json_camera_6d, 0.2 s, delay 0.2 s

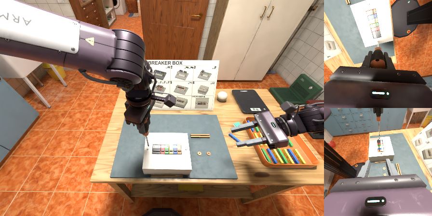R 265 101 473, -86 33 39, 2 -74 67, 46. L -60 63 469, 1 67 74, -34 70 -63, 33. Base. Camera 651, 0 -67 -74
{"right": {"position": [0.265, 0.101, 0.473], "rotation": [-0.511, -0.583, -0.631, 0.023, -0.743, 0.668], "gripper": 0.046}, "left": {"position": [-0.060, 0.063, 0.469], "rotation": [0.942, 0.242, -0.233, -0.336, 0.698, -0.632], "gripper": 0.033}, "base": [0.000, 0.000, 0.000]}

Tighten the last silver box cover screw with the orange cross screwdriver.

{"right": {"position": [0.265, 0.101, 0.474], "rotation": [-0.512, -0.583, -0.631, 0.021, -0.743, 0.669], "gripper": 0.046}, "left": {"position": [-0.037, 0.061, 0.468], "rotation": [0.966, -0.195, 0.169, 0.258, 0.713, -0.652], "gripper": 0.000}, "base": [0.000, 0.000, 0.000]}
